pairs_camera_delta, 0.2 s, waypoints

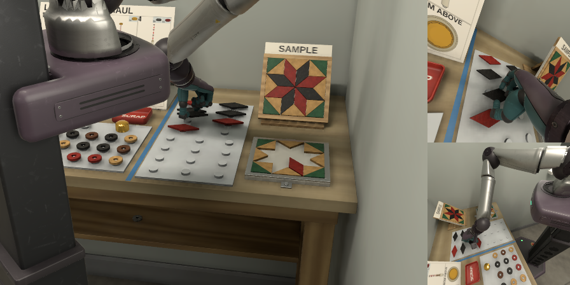R -57 -72 1403, 0 89 46, 54 -39 75, 17, tips 17 24 107, 17 68 108, 6 44 68, -10 41 61, -21 40 55. Base. Camera 608, 0 -89 -46

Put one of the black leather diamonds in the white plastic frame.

position x=+44 y=+13 z=-35 rotation rx=-0.1 ry=+3.4 rz=+1.8 grip=-15 thumb thumb_x=+0 thumb_y=+2 thumb_z=-1 index index_x=+0 index_y=-3 index_z=-1 middle middle_x=+0 middle_y=+0 middle_z=+0 ring ring_x=+0 ring_y=+1 ring_z=+0 little little_x=+1 little_y=+0 little_z=+0 | base forward=+0 left=+0 turn_left=+0.0
